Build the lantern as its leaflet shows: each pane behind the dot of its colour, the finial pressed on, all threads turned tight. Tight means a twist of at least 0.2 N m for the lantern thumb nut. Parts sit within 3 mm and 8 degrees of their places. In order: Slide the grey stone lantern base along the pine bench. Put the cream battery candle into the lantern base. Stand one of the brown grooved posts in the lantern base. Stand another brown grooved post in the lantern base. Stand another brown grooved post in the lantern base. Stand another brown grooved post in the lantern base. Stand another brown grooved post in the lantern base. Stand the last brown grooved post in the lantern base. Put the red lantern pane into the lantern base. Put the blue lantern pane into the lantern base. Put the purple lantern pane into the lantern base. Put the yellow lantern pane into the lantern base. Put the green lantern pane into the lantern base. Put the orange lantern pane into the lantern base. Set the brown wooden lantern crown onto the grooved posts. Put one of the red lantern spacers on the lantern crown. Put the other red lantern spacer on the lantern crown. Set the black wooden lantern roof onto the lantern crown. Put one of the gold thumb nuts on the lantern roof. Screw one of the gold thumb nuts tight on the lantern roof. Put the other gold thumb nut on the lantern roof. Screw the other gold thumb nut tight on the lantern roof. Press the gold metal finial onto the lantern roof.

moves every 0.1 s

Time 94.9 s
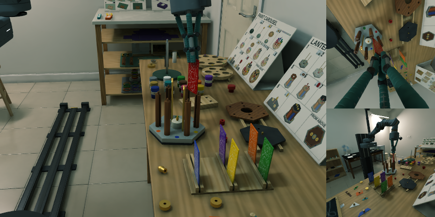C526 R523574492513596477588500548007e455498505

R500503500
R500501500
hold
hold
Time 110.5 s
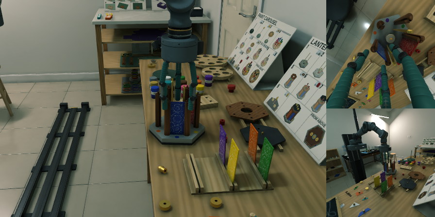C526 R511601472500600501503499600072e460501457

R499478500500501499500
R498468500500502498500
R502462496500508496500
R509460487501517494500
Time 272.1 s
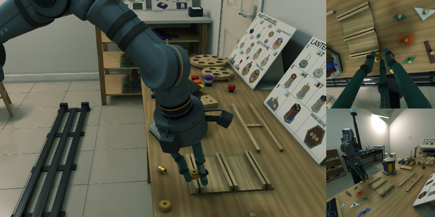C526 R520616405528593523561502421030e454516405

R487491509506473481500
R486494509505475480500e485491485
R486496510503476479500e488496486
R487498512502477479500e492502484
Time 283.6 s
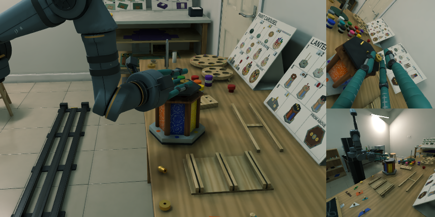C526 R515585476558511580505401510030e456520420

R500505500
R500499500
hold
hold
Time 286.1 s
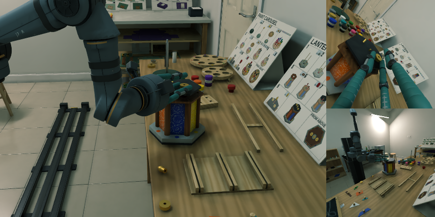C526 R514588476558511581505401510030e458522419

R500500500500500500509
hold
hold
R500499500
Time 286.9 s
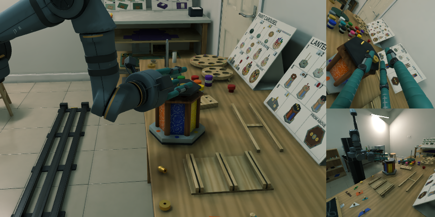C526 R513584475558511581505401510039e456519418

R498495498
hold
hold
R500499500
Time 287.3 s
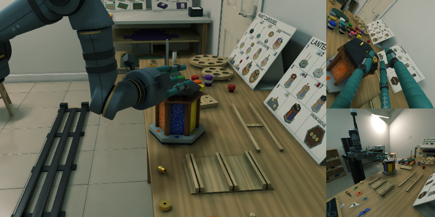C526 R513582474558511581505401510039e455517418

R500495500e500497500
R500488500e501489500
R500481500e501481500
R500476500e500477500
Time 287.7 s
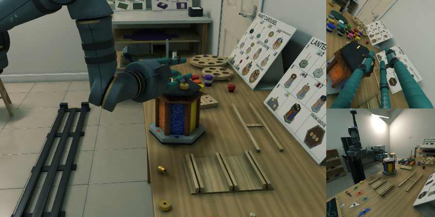C526 R513576474558511581505401510039e455512418

R500473500e498474500
R500475500e498477501
R500479500e500480500
R500484501e503484499
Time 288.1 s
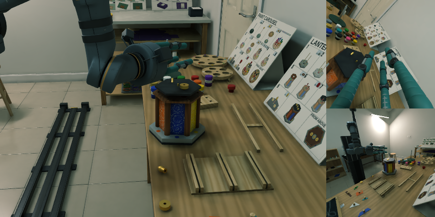C526 R513565474558511581505401510039e454502418

R500491500e504491499
Re502498499
hold
hold
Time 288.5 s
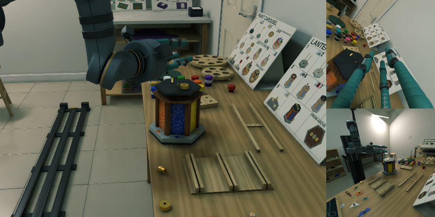C526 R513564474558511581505401510039e455499418

hold
R500501501495499497494
R501503502488498493500
R502506504480497489500
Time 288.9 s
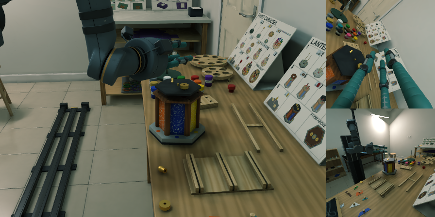C526 R513565475557516581498402522033e454498419

R503507506473495486500
R503508506469492485500
R503508505468490484500
R503508504468488484500
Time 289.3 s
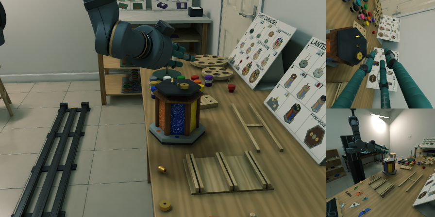C526 R515569477554539575470425560033e449489426

R502508504468486485500
R502508504469484486500
R501507504470482487500
R502507502471480488500
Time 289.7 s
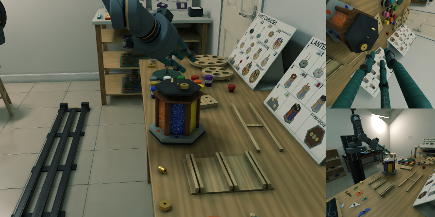C526 R515572479546560565440467573033e444483433

R502507501471478489500
R501507501472476490500
R501506501474475491500
R501506500475473492500
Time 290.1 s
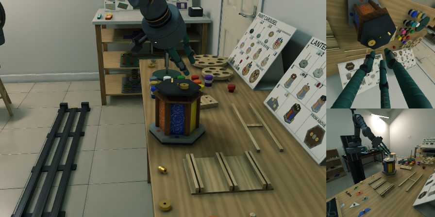C526 R516575480535578551414505550033e443482439

R500507500475472493500
R499507500476471494500
R499506500478469496500
R499507498479468497500
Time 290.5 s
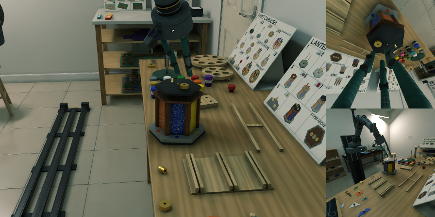C526 R516578480522591535403523502033e446485444

R500507497479468498500
R500506498480467500500
R499506499482467501500
R500506498484470502500
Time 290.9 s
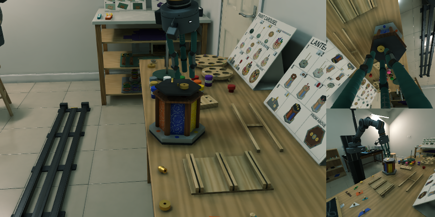C526 R515580479510598516415516450033e452494451

R500505498486473502500
R499504499489477503500
R499503500492482503500
R500505500495490502500
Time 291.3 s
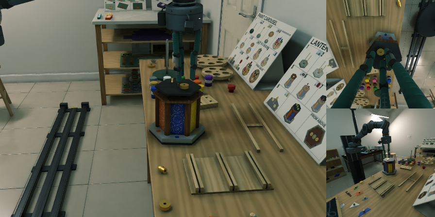C526 R515582479503600502435504424033e457506457

R500507499498496501500
R500505499499499500500
hold
hold
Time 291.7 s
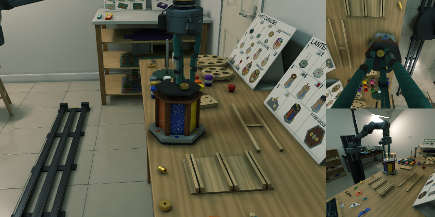C526 R515584478503600501437502423033e458508458

hold
R501505500
R501510500500500501500
R501511500
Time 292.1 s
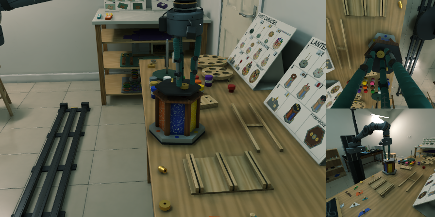C526 R515586478502600501436502423033e458510458

R501508500499500501500
R500504500
hold
hold
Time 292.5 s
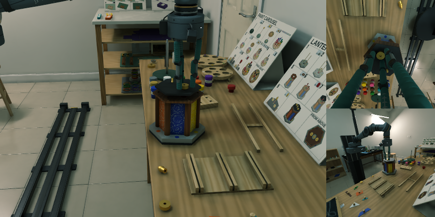C526 R515588478501600500436501423033e459513459

hold
R500500501501524500488
R500500501501549500500
R500500500501558500500
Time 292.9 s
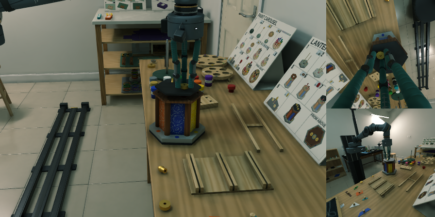C526 R515588478501600500408501460026e459512459

R500500499501557501500
R501500500501557501500
R501500500500558500500e499507507
R501500500500558500494
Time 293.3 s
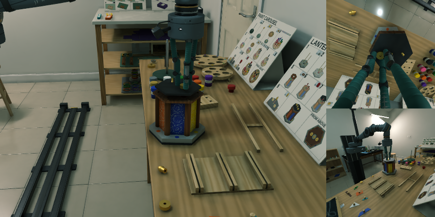C526 R515588478501600500410501544025e459514461

R500500500501558500500
R500500500501558500500
R500500500501558500500e500512505
R500500500501558500500
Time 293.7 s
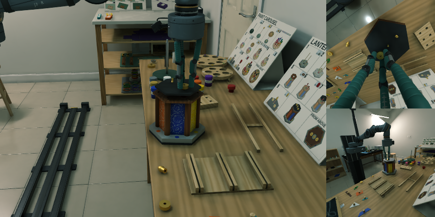C526 R516588478501600501476500597025e458518463

R500500500501558500500
R500500500501558501500
R500500501501558501500
R500500501501557500500e501504501
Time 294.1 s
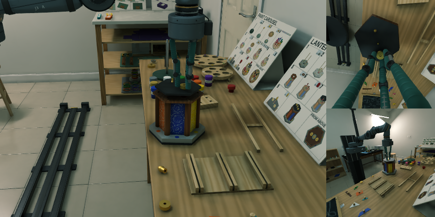C526 R516588478500600501560499580025e459522463

R500500501501557500500
R500500501501558500500e500498500
R500500501501558500500
R500500501501557500500e500498501
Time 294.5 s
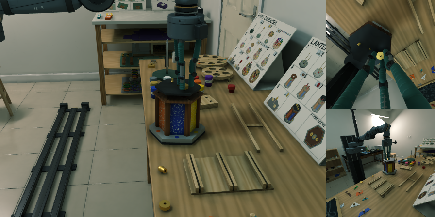C526 R516588478501600501600499506025e458523464

R500500501501558500500e500496501
R500500501501558500500
R500500501501558501500e500501499
R501500501501558501500
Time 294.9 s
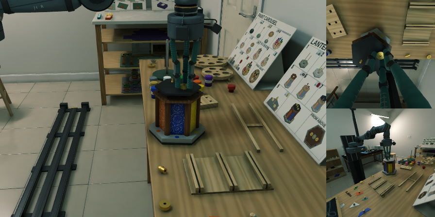C526 R515588478501600501568500427025e458523464

R501500501501558500500e500499500
R501500501501557500500
R501500501500553500500
R501500501500534500500
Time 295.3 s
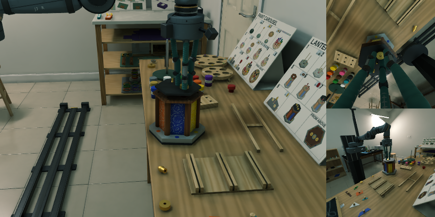C526 R515588478501600500501500400025e459524464

hold
hold
hold
R501500501500476500510
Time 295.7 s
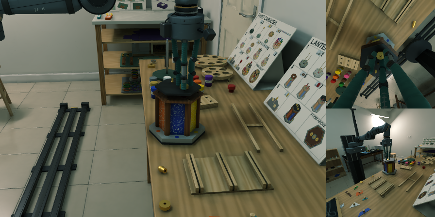C526 R515588478501600500495500400025e459524464

R500500500500453500507
R501500500500444500500
R501500499500444500500
R501500499500444500500
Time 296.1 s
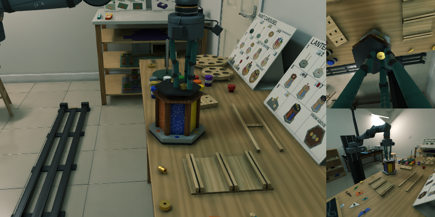C526 R515588478500600500570500429032e458519463

R500500499500444499500
R500499500500445499500
R500499501500445500500
R501500500500444500500
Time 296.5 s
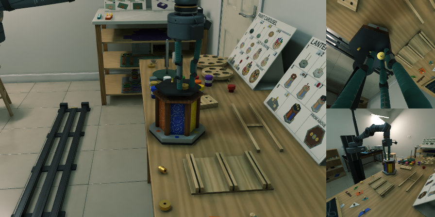C526 R515588479500600501600500505032e458515462

R502500499500444500500
R500500500500444500500
R499500501500444500500
R500500500500444499500
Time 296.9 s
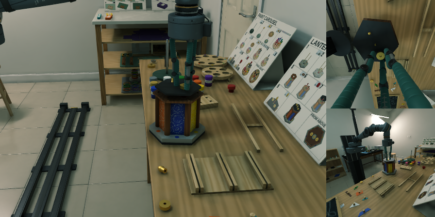C526 R515588479500600501562499579032e459514459

R500500499500444499500
R500500500500445500500
R500500500500445500500
R500500501499444500500
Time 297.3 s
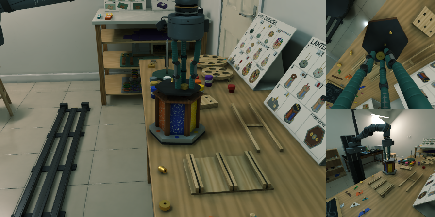C526 R516588478501600501483499598032e459514458

R500500500499444500500
R500500501500444500500
R500500499500445500500
R500500499499445500500
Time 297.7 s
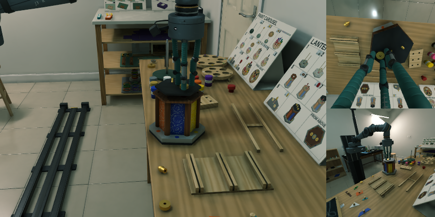C526 R516588478501600501415500553032e460515458

R500500500499444500500
R500500501500443500500
R499500500500444500500
R499500499499444500500
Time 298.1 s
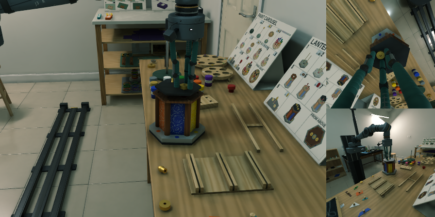C526 R515588478500600501404501471032e460515457

R500500500499445499500
R500500501500445499500
R500500500500448500500
R500500499499467500500
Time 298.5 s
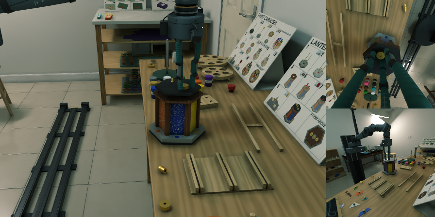C526 R516588478501600501452501412032e460514457

hold
R500500501500499500500
hold
hold
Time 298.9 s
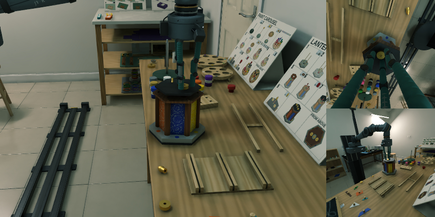C526 R515588479501600500456501410032e460514457

R500500500500523500489
R500500500500547500500
R500500500501555500500
R500500501501555500500e501503499
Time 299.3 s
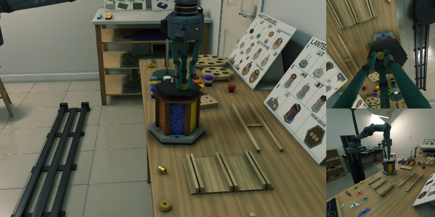C526 R515588478501600500415501447025e459514458

R501500501501556501500
R500500501501556501493
R500500501501556500504
R500500501501556500500
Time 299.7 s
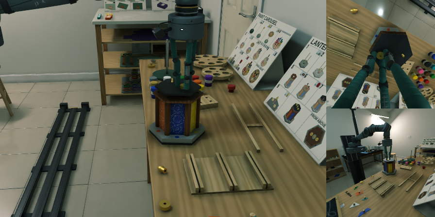C526 R516588478501600500408501538025e460515458

R500500501501556500500
R500500501501555500500
R500500501501555500500
R500500501501556501500
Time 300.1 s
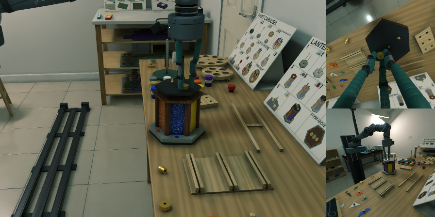C526 R516588478501600500467500594025e459514458

R500500501501556501500
R500500501501556500500
R500500501501556500500e500497499
R500500502501556500500
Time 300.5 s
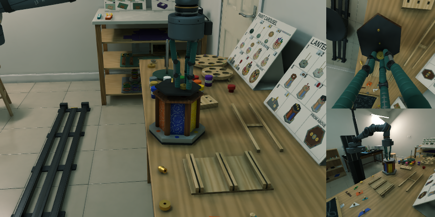C526 R516588478500600501549499587025e459514459

R501500501501556500500
R501500502501556500500
R501500502500555500500
R501500501501555500500
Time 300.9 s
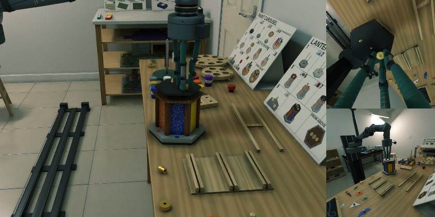C526 R515588478501600500598499522025e459514460

R501500501501556500500
R501500501500556500500
R501500501500556500500
R501500501501556500500
